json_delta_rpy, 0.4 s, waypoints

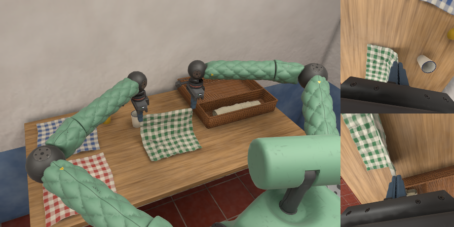R 787 -211 160, -1 1 -100, 99 -17 -1, 1. L 816 69 160, -1 -4 -100, 99 -11 -1, 2. Base. Camera -130 466 1019, 67 -40 -63, -48 -87 4

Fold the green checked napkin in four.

{"right": {"position": {"x": 10.8, "y": -2.7, "z": -6.1}, "rotation": {"roll": -0.4, "pitch": -0.2, "yaw": -0.1}, "grip": 0.02}, "left": {"position": {"x": 10.9, "y": -0.1, "z": -6.2}, "rotation": {"roll": 0.2, "pitch": -0.2, "yaw": 0.0}, "grip": 0.00}}
